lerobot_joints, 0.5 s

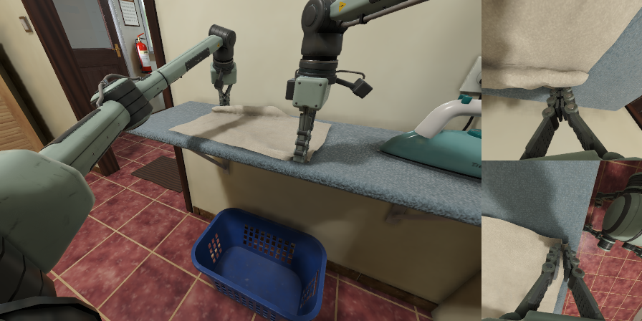R joints 130 -9 -121 67 -38 78 -35, 526 143 879, 0 0 -100, -100 -8 0, 6. L joints 92 46 -65 54 -122 94 -140, 725 512 881, 31 26 -92, -64 77 0, 0. Torso joints 208. Camera 141 49 1090, 71 47 -52, 55 -83 0
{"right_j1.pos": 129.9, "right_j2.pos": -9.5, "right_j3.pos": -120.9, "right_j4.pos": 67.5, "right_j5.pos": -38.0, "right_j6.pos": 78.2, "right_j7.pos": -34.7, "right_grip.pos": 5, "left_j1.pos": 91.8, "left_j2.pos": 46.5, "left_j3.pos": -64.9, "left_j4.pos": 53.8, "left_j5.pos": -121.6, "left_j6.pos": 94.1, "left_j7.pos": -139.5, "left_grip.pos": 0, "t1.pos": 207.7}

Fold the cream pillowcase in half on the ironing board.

{"right_j1.pos": 129.2, "right_j2.pos": -9.8, "right_j3.pos": -121.2, "right_j4.pos": 66.8, "right_j5.pos": -38.2, "right_j6.pos": 78.1, "right_j7.pos": -35.1, "right_grip.pos": 6, "left_j1.pos": 94.1, "left_j2.pos": 41.0, "left_j3.pos": -66.0, "left_j4.pos": 40.4, "left_j5.pos": -123.0, "left_j6.pos": 89.9, "left_j7.pos": -146.0, "left_grip.pos": 0, "t1.pos": 207.3}
